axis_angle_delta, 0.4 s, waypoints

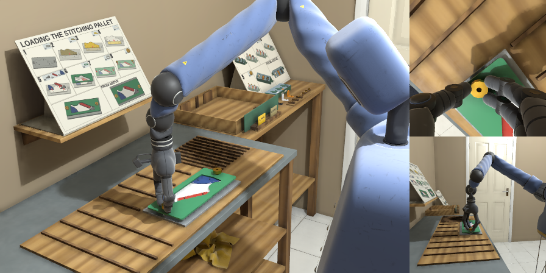R 695 -127 62, 0 0 -100, 71 -70 0, 19, tips 0 -22 177, 15 20 178, -15 20 178. Base. Camera -132 906 826, 51 -77 -39, -84 -54 -3

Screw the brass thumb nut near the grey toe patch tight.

position: 0.2 0.1 0.0; rotation: -0.01 0.00 -1.00 45.5; gripper: 0.3; thumb: 0.0 1.1 -0.4; index: 0.0 -0.6 -0.3; middle: 0.0 -0.9 -0.3
base: 0.0 0.0 0.0
